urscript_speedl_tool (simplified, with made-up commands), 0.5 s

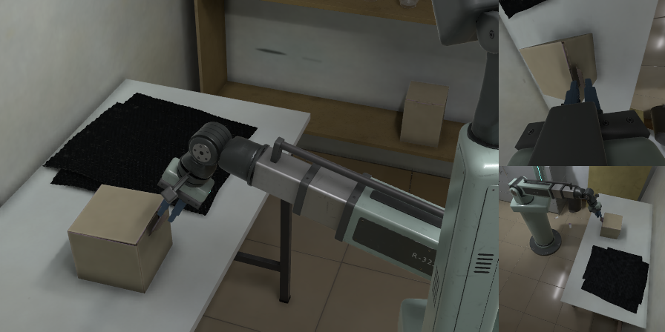R -186 996 1142, -45 88 14, 84 47 -26, 14. Camera 1922, -1 61 79, 100 2 0

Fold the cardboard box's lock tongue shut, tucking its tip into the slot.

speedl(in_tool([-0.002, -0.006, 0.056, -0.08, 0.01, 0.00]), a=5)
rq_move(236)
